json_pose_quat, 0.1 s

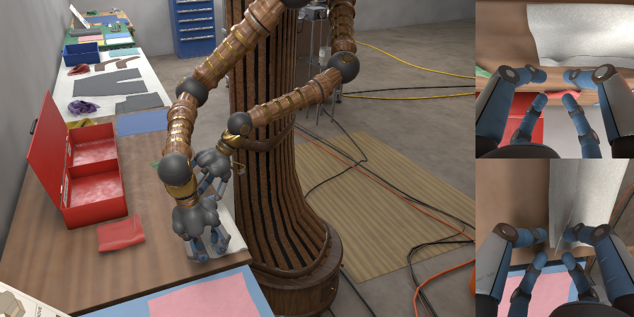R 19 -716 882, 15 16 -98, 98 6 16, 43, tips 0 -31 179, 31 0 179, 0 31 179, -31 0 179. L -134 -558 907, -41 -46 -79, 90 -5 -43, 44, tips 0 32 179, 31 0 179, 0 -31 179, -31 0 178. Base. Camera 443 -1317 1599, -41 76 -51, 89 45 -3
{"right": {"position": [0.019, -0.716, 0.882], "rotation": [0.001, -0.675, -0.729, -0.111], "gripper": 0.043, "thumb": [0.000, -0.031, 0.179], "index": [0.031, 0.000, 0.179], "middle": [0.000, 0.031, 0.179], "ring": [-0.031, 0.000, 0.179]}, "left": {"position": [-0.134, -0.558, 0.907], "rotation": [0.010, 0.648, 0.688, -0.325], "gripper": 0.044, "thumb": [0.000, 0.032, 0.179], "index": [0.031, 0.000, 0.179], "middle": [0.000, -0.031, 0.179], "ring": [-0.031, 0.000, 0.178]}, "base": [0.000, 0.000, 0.000]}

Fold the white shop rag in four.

{"right": {"position": [0.013, -0.720, 0.884], "gripper": 0.046, "thumb": [0.000, -0.033, 0.179], "index": [0.033, 0.000, 0.179], "middle": [0.000, 0.033, 0.179], "ring": [-0.033, 0.000, 0.179]}, "left": {"position": [-0.138, -0.563, 0.910], "rotation": [0.010, 0.648, 0.689, -0.325], "gripper": 0.047, "thumb": [0.000, 0.034, 0.179], "index": [0.033, 0.000, 0.179], "middle": [0.000, -0.033, 0.179], "ring": [-0.034, 0.000, 0.178]}}
